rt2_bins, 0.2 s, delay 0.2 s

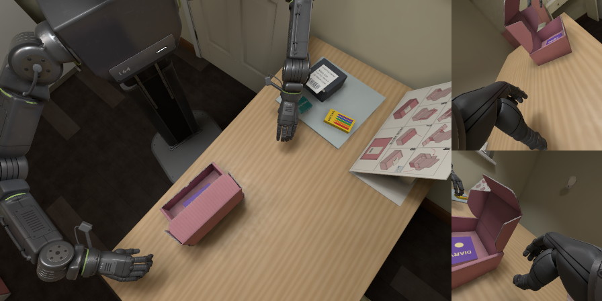R 523 -306 950, 6 37 -93, 78 56 28, 36, tips 13 15 105, 17 64 105, 3 63 105, -10 64 102, -23 66 92. L 425 271 881, 3 -1 -100, -71 70 -3, 76, tips 13 5 105, 18 -84 106, 3 -84 105, -11 -85 102, -23 -83 88. Base. Camera 665 -51 1669, -34 14 -93, 57 82 -8

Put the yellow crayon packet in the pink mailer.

0 128 128 128 128 128 128 141 128 128 128 128 128 128 128 128 128 128 128 128 128 128 128 139 163 123 134 121 111 11 128 128 128 128 128 128 128 128 128 128 128 128 128 128 128 128 128 128
